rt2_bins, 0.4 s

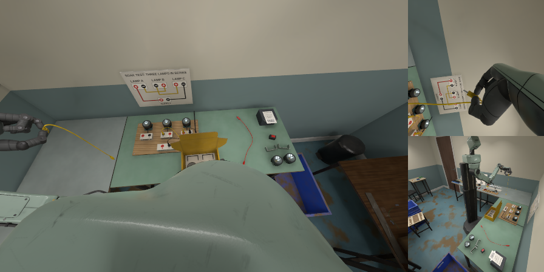R 175 607 519, 71 -38 -59, 66 65 37, 0, tips 23 42 130, 26 65 131, 9 54 76, -14 52 67. Base. Camera 94 21 905, 48 15 -86, 31 -95 0

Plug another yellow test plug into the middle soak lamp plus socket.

0 128 128 99 128 128 128 254 128 128 128 128 128 128 128 128 128 128 128 128 128 128 128
